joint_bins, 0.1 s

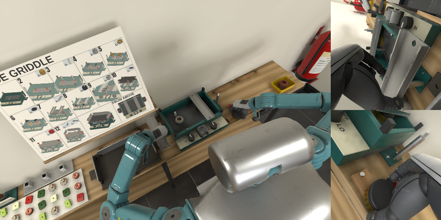R joints 75 86 -84 133 53 -46 40, 425 -305 -1, -1 0 -100, 94 34 0, 36, tips 15 9 124, 15 77 126, 7 43 74. L joints 53 44 -31 128 68 -76 -42, 492 147 118, 57 0 -82, 0 100 0, 30, tips 15 -15 124, 15 -75 125, 6 -45 63. Torso joints 242. Base. Camera 71 209 912, 54 -16 -83, -45 -88 -12

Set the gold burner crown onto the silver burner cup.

128 128 128 128 128 128 128 52 128 131 128 129 124 127 128 128 127 128 128 128 128 128 128 128 39 128 128 128 128 128 128 128 128 128 128 128 128 128
